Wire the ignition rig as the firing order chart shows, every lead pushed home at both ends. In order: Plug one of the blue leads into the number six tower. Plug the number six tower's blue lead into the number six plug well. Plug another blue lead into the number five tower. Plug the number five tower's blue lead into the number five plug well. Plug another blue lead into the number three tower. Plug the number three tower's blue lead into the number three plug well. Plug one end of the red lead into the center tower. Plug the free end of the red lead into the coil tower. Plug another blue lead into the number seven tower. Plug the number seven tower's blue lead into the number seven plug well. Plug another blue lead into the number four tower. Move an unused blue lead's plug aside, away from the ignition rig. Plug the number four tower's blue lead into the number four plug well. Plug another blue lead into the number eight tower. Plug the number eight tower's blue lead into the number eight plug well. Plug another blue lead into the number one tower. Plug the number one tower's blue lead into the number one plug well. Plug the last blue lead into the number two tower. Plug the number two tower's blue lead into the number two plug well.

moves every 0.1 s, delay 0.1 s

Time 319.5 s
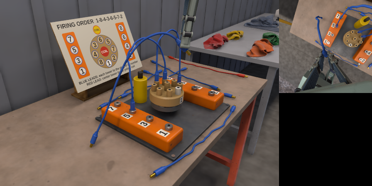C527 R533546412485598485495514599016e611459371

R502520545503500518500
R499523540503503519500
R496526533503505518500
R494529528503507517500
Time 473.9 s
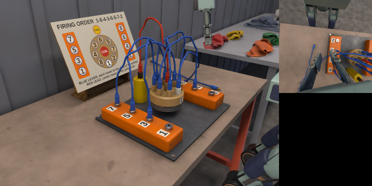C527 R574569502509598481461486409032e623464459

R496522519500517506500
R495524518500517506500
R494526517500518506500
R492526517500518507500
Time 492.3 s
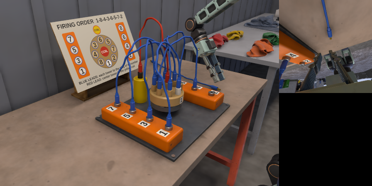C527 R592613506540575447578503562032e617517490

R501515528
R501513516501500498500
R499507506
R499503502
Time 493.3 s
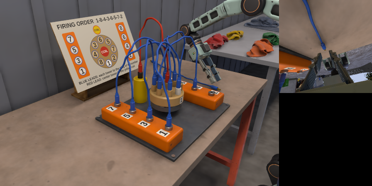C527 R592618515543573446578500562032e616530494

R499500499
hold
hold
hold
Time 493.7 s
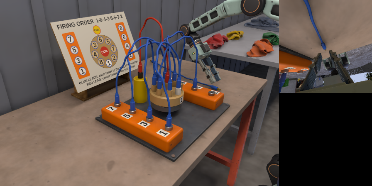C527 R591618515543573446578500562032e616530494

R500507500499499500500
R501513501
R501515501
R501514500
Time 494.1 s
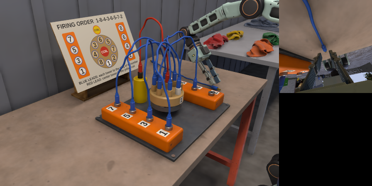C527 R592623515543572446578501563032e615534495

R500513500
R500511500
R500507500
hold
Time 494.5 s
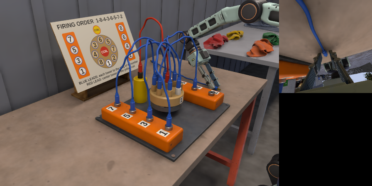C527 R592627515543572446578501563032e615538495

hold
R500500500500500500468
hold
hold
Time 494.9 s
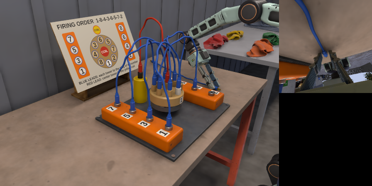C527 R592627515543572446578501563020e615538495

hold
hold
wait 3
R503488499501500500500
R507475497502500500500
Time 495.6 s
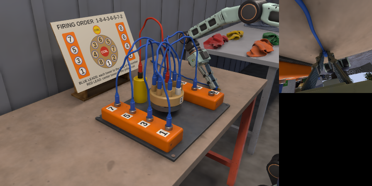C527 R592627515543572446578501563016e615535495

R514463492504502501500
R521458487506504501500
R527455484509505501500
R528457480511506501500
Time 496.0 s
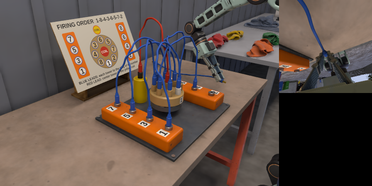C527 R598614512541576449579498561016e619515491

R521462473513507502500
R512469467514508504500
R502477463515508506500
R494483461515508508500
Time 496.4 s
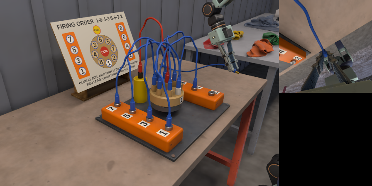C527 R607598501532586461586491551016e631485475

R488488460515507509500
R485492460515507509500
R482494460515506509500
R480495459515506510500
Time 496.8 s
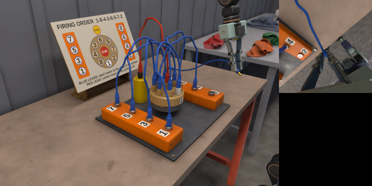C527 R603592483517597480592492539016e643468454

R478497459515505510500
R477498459515505511500
R475500459515504511500
R475500459515503510500
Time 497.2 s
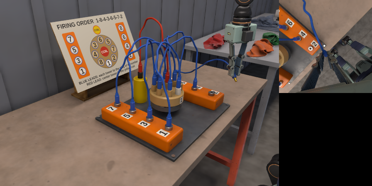C527 R594591465501600502595499530016e653462439

R474500461516502510500
R472500462516501510500
R472500464516499509500
R471498466517498509500
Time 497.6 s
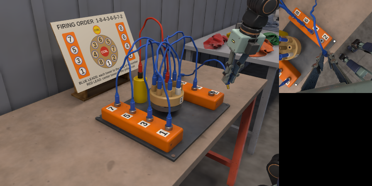C527 R581591445485595528595507529016e652462428

R471497471516495509500
R471496477515492509500
R472495486514489507500
R474494493512487506500
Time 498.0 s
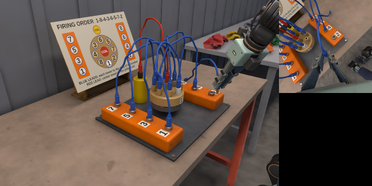C527 R570590434472584546592510538016e645465420

R478493504510485504500
R481491514508483502500
R484491521506481501500
R486491525505481500500
